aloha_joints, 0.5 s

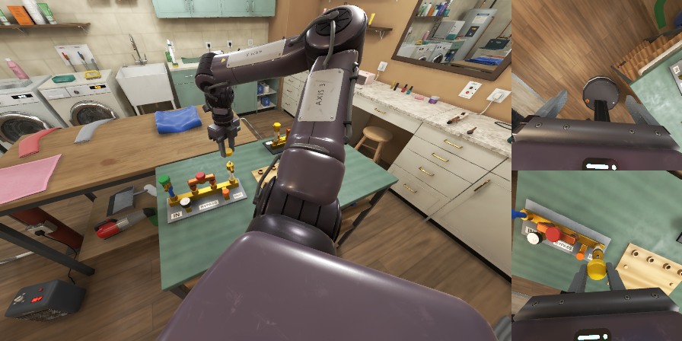R joints 6 124 -19 102 -71 30 -62, 358 -537 218, 0 0 -100, -31 -95 0, 35. L joints 144 20 -123 97 -75 49 158, 470 100 334, 0 0 -100, 0 -100 0, 110. Torso joints 740. Base. Head -70 44. Camera 82 -80 615, 24 -68 -69, -94 -34 0
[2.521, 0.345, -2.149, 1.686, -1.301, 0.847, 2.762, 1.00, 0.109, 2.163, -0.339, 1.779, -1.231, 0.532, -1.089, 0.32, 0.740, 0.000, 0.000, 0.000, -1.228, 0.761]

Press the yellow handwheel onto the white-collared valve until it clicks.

[2.521, 0.346, -2.149, 1.687, -1.301, 0.847, 2.762, 1.00, 0.078, 2.099, -0.376, 1.783, -1.174, 0.456, -1.072, 0.00, 0.740, 0.000, 0.000, 0.000, -1.228, 0.761]
